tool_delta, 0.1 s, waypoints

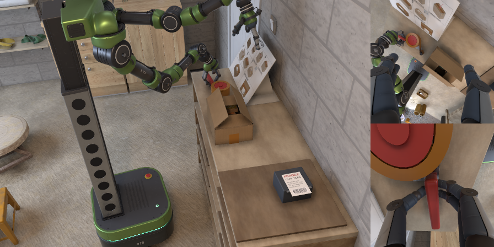R 65 1163 1875, 0 100 0, -97 0 -25, 16, tips 0 -17 145, 12 17 146, -12 16 146. L 228 777 1612, -2 98 20, 60 17 -78, 126, tips 0 75 146, 12 -74 147, -12 -74 146. Base. Camera 1193, -5 61 79, 100 8 0

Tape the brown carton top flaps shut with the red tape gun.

R508508465526484503485t500522490i500484493m500482493 L500500499500500500499t500499501i500500500m500500500 B500500500
